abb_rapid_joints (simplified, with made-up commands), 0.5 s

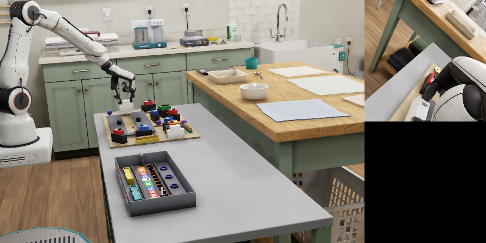R joints -42 14 111 -51 33 56, 549 363 85, 1 0 -100, 99 17 1, 20, tips 21 38 176, 22 96 178, 9 63 94, -14 59 84, -31 58 76. Torso joints 405. Base. Camera 334 -1938 605, 21 94 -27, 97 -23 -5
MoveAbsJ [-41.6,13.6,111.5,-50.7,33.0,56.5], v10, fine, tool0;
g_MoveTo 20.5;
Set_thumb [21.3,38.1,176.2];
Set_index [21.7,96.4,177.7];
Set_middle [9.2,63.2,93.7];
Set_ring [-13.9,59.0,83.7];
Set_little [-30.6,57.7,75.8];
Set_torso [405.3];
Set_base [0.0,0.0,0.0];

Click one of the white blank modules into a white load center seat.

MoveAbsJ [-28.9,0.0,122.7,-37.4,28.9,36.2], v300, fine, tool0;
g_MoveTo 4.9;
Set_thumb [22.4,53.2,173.3];
Set_index [23.2,81.4,174.9];
Set_middle [9.2,64.2,89.0];
Set_ring [-14.6,60.8,79.0];
Set_little [-31.2,58.8,72.8];
